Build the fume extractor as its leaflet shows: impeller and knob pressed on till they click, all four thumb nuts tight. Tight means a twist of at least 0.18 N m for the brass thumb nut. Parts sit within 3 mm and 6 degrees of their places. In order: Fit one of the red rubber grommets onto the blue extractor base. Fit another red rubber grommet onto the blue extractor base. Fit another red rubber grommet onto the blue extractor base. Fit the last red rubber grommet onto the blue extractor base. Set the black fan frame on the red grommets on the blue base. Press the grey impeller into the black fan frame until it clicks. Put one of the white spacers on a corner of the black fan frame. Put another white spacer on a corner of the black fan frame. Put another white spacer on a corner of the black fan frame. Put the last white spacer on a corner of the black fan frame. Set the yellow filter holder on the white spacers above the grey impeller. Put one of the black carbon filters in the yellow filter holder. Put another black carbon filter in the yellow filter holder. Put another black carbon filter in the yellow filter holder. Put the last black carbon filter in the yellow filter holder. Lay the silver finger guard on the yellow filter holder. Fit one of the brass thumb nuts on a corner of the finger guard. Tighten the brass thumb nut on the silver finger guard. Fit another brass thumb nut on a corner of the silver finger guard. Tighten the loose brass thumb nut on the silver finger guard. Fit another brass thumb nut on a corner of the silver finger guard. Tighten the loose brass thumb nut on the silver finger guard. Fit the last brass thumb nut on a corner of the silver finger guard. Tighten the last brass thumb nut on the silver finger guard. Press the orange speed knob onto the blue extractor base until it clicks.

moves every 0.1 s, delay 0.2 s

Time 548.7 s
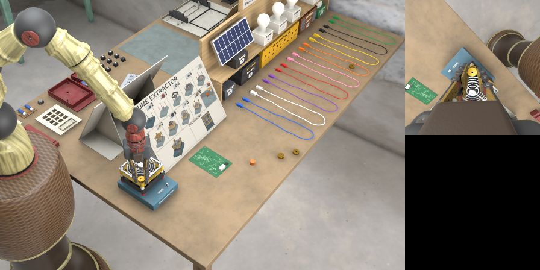C545 R447846551500600500400500495022e387692551

R500497500500556499500
R500497500500556500510
R499497500500556500506
R499497500500552499510
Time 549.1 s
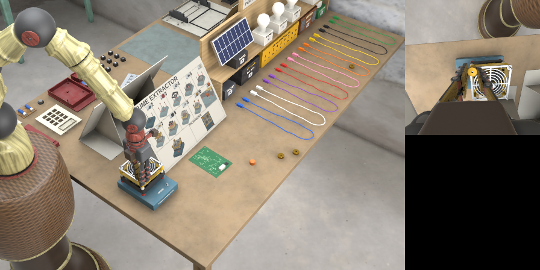C545 R447846551500600500429500571022e387692551

R499497500500532499500
R499497499500511500500
hold
R498499500500500500500
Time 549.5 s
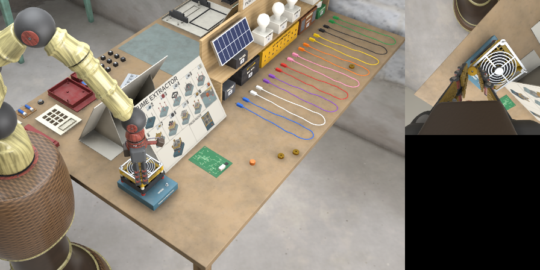C545 R448846551500600500482500598028e387692551

R498499500
hold
hold
hold
hold
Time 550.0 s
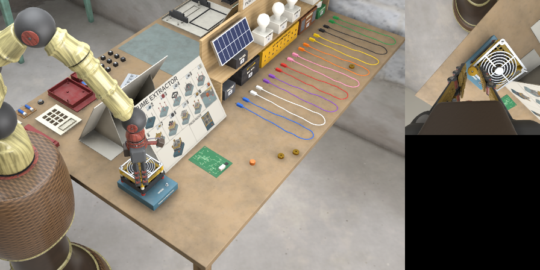C545 R448846551500600500482500598032e387692551

R499498500500478500500
R499498500500456500500
R499498500500449500500
R498499500500449500500
R498499499500448499500
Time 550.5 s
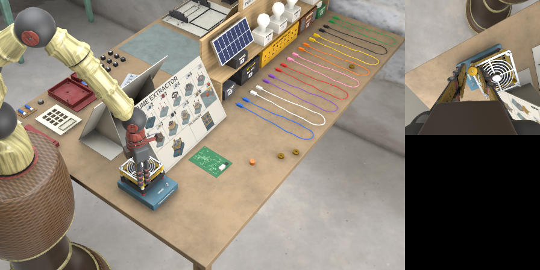C545 R448846551500600500444500583032e387692551

R499498499500448499500
R499498500500448500500
R499498500500448500500
R499499500500448500500
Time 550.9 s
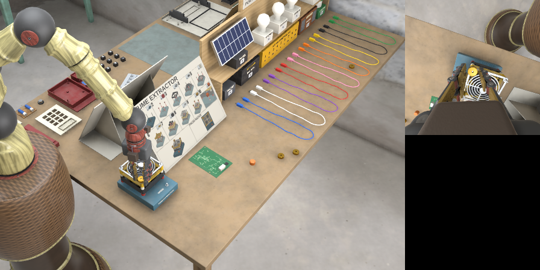C545 R448846551500600500402500519032e386691551

R499498499500448500500
R498498500500448500500
R498498500500448500500
R498499500500448500500
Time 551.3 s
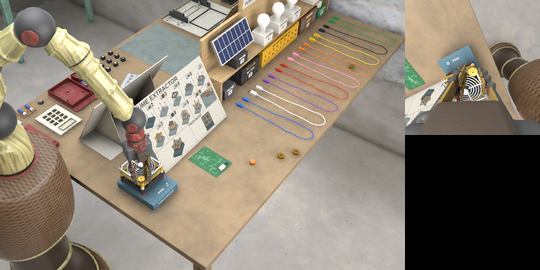C545 R448846551500600500417500444032e387692551

R499499499500448500500
R499498499500448500500
R499498500500448500500
R499498500500449500500
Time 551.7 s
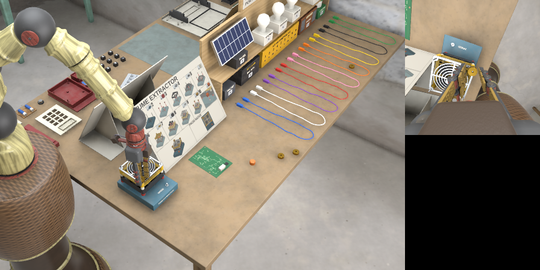C545 R448846551500600500481500402032e387692551

R499499500500449500500
R499499500500448500500
R498498499500448500500
R498498499500448499500
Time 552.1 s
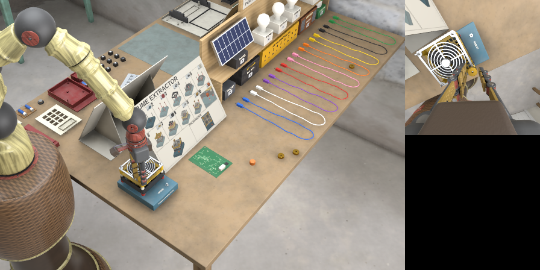C545 R448846551500600500555500416032e387692551

R499498500500448499500
R499498500500448500500
R499498500500448500500
R499499500500448500500
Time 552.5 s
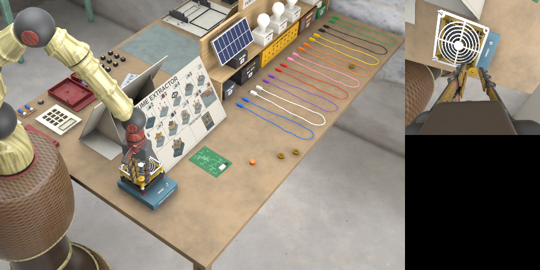C545 R448846551500600500595500470032e387692551

R498499500500448500500
R498498500500448500500
R499498499500448499487
R499498499500449499500
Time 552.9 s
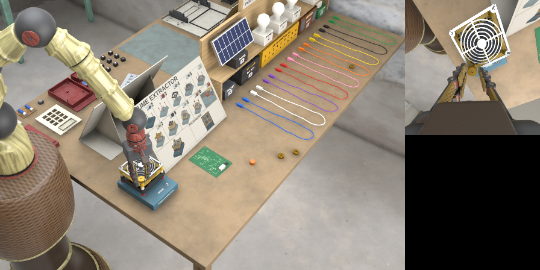C545 R448846551500600500584500555032e387692551

R498499500500452500500
R499498500500470500500
R499498500500489500500
hold
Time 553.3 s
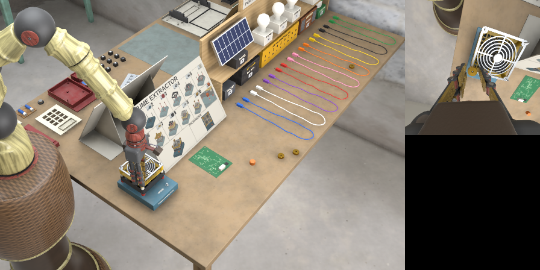C545 R447846551500600500527500596032e387692551

R498499500500500500484
hold
hold
hold
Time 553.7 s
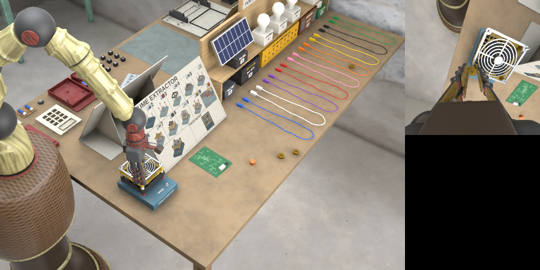C545 R448846551500600500523500597023e387691551

R498499500500504500500
R498499500500523500500
R498499500500544500500
R498499500500554500500
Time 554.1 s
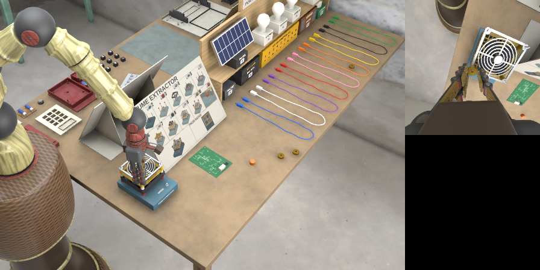C545 R448846551500600500529500596022e387691551

R498499500500556500500
R498499500500556500500
R498499500500556500500
R498499500500556500500
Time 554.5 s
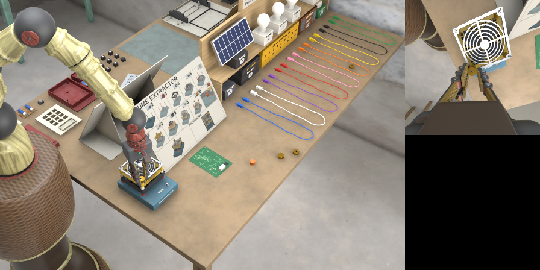C545 R448846551500600500583500555022e387692551

R499498500500556500500
R499498500500556500500
R499498500500556500500
R499498501500556500500
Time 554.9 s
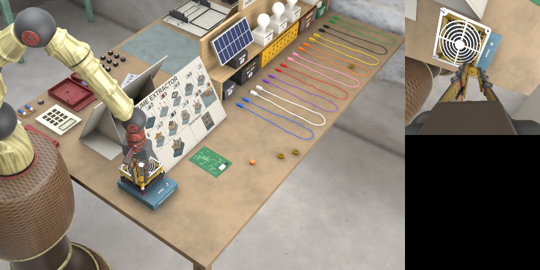C545 R448846551500600500594500465022e387692551

R499498501500556499500
R499498501500555499500
R499498500500555499500
R499498500500556500500
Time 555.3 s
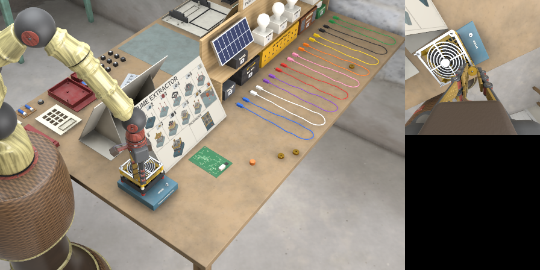C545 R447846551500600500546500411022e387692551

R500498500500556500500
R500498500500556499500
R500498500500556499500
R500498500500555499500
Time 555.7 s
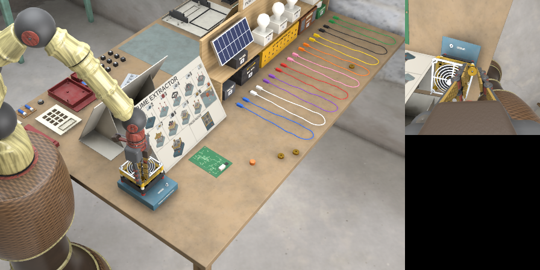C545 R447846551499600500465500406022e387692551

R500498500500555500500
R500498500500556500500
R500498500500556499500
R500498500500556499500
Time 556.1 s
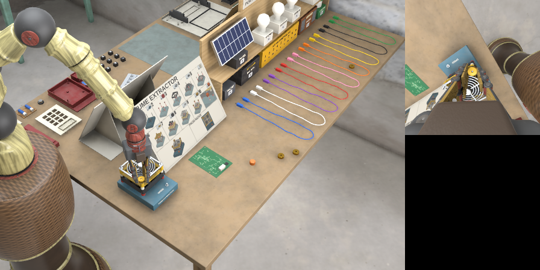C545 R447846551500600500407500463022e387692551

R499498499500556500500
R499498499500556500500
R499498499499555500510
R499498499499555500506
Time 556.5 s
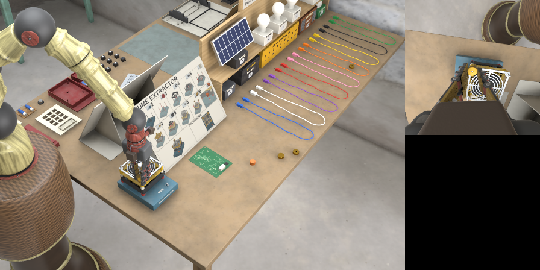C545 R447846551500600500411500545022e387692551

R499498499500552500510
R499498499500533499500
hold
hold
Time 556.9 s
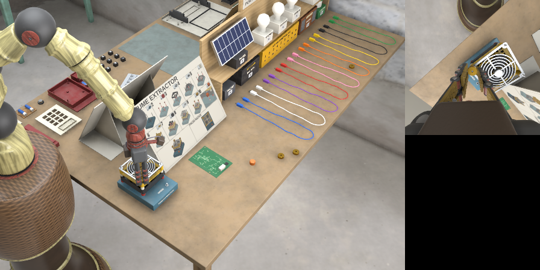C545 R448846551500600500478500598027e387692551

R498498501500500500500
hold
hold
R499499499
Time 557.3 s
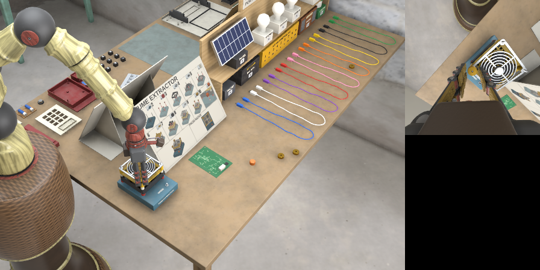C545 R448846551500600500482500598032e387691551

hold
R499499500500496500500
R499498500500477500500
R498498500500457500500
R498498500500448500500
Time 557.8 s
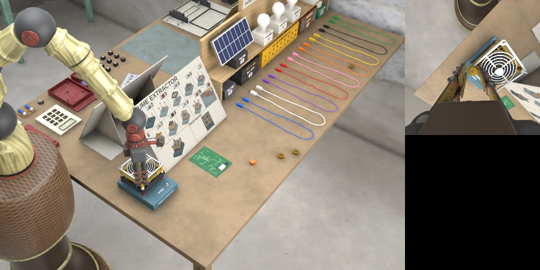C545 R448846551500600500475500597032e387692551

R498499500500447500500
R499499499500446500500
R499498499500446500500
R499498500500446500500
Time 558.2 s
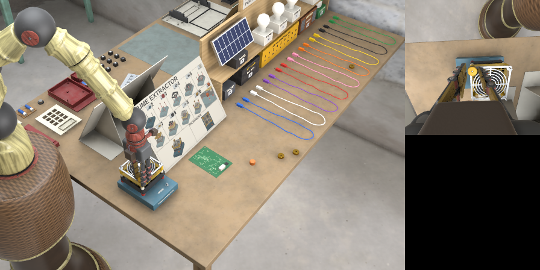C545 R447846551500600500415500552032e387692551

R499498500500446500500
R498499500500446500500
R499499499500446500500
R499499499500446500500
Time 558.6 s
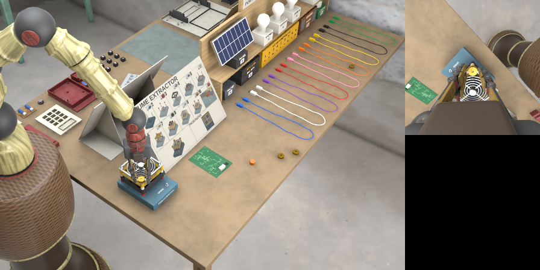C545 R448846551500600500401500484032e387692551

R499498500500446500500
R498498500500446500500
R498498500500447500500
R499498499500447500500
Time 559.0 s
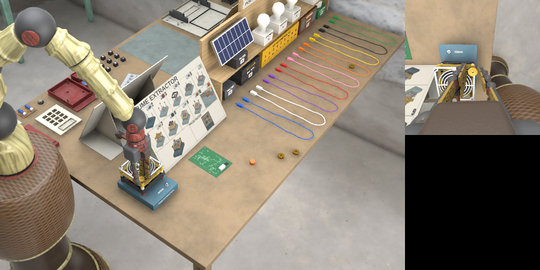C545 R448846551500600500453500412032e387692551

R499499499500446500500
R499499500500446500500
R499499500500446500500
R499498500500446500500
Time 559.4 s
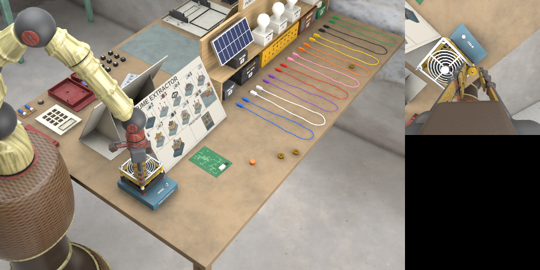C545 R448846551500600500521500402032e387692551

R498498500500446500500
R498498500500446500500
R499499500500446500500
R499499500500446500500
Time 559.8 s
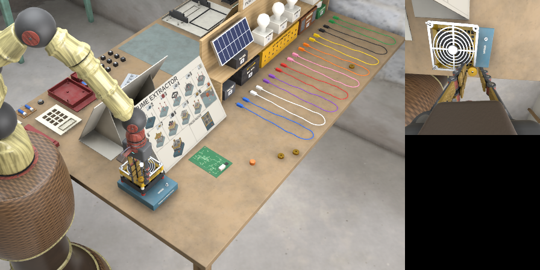C545 R448846551500600500590500457032e387692551

R499498499500446500500
R499498499500446499500
R499498500500447499500
R498499500500447500500
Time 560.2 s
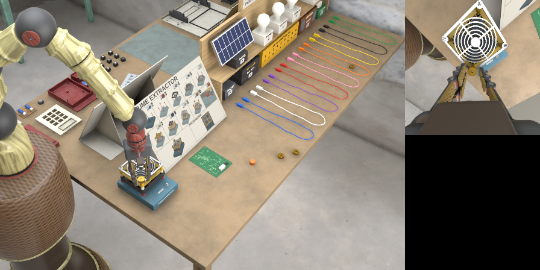C545 R448846551500600500593500537032e387692551

R498499500500450500500
R499498500500468500500
hold
hold
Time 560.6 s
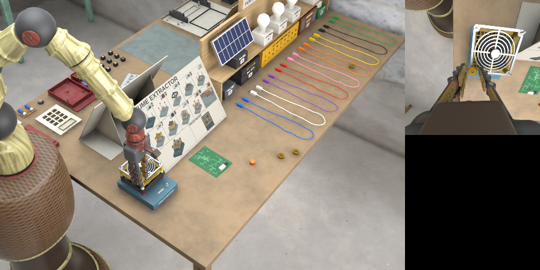C545 R448846551500600500544500590032e387692551

R498499499500500500478
hold
hold
R499498500
